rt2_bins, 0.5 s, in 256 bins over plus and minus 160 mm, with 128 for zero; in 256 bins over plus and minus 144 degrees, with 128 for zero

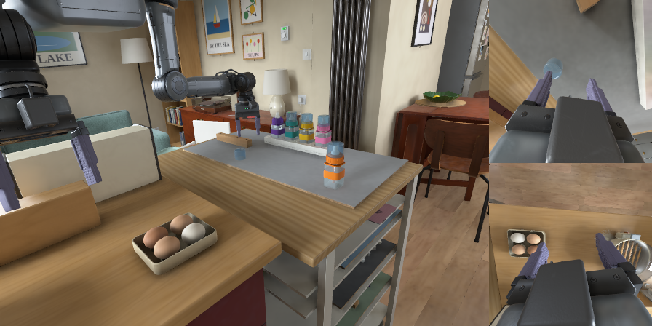R 386 -342 279, 33 -9 -94, -2 -100 9, 94. L 182 481 114, 0 0 -100, 78 62 0, 69. Base. Camera 805 -491 436, -52 77 -37, 84 53 -7

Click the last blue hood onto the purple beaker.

0 128 128 128 128 128 128 0 111 97 101 128 128 128 68 128 128 128
